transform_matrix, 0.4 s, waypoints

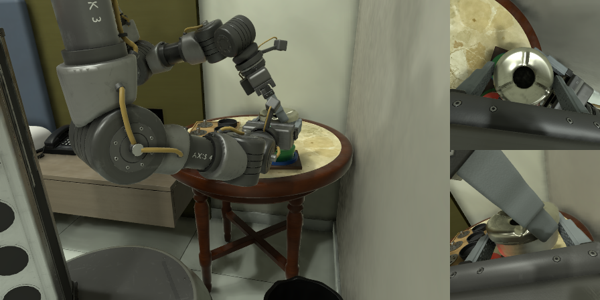R 497 -8 268, 72 69 0, 69 -72 0, 91. L 494 -10 298, 46 -19 -87, -38 -93 0, 98. Base. Camera 56 -697 532, 36 85 -38, 91 -40 -4
right matrix: 0.002 0.693 0.721 0.497 -0.001 -0.721 0.693 -0.008 1.000 -0.002 -0.001 0.268; gripper: 0.091
left matrix: 0.802 -0.377 0.463 0.494 -0.326 -0.926 -0.190 -0.010 0.500 0.002 -0.866 0.298; gripper: 0.098
base: 0.000 0.000 0.000

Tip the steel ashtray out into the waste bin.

right matrix: 0.002 0.692 0.722 0.496 0.000 -0.722 0.692 -0.008 1.000 -0.002 -0.001 0.268; gripper: 0.081
left matrix: 0.802 -0.377 0.463 0.494 -0.326 -0.926 -0.189 -0.010 0.500 0.001 -0.866 0.306; gripper: 0.088
